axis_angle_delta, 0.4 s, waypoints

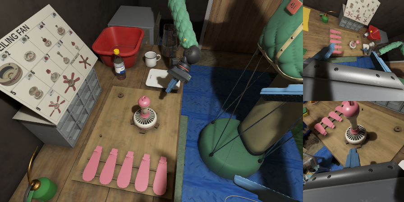R 616 10 157, 59 46 -66, 62 -78 0, 0. L 602 505 598, 52 -61 -60, -49 -79 38, 110. Camera 745 593 792, -5 -63 -77, -100 9 -1

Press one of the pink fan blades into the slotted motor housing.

right position: -5.4 -3.2 -7.7; rotation: -0.45 0.55 0.71 5.3
left position: 0.0 0.0 0.0; rotation: 0.80 -0.58 -0.11 0.1
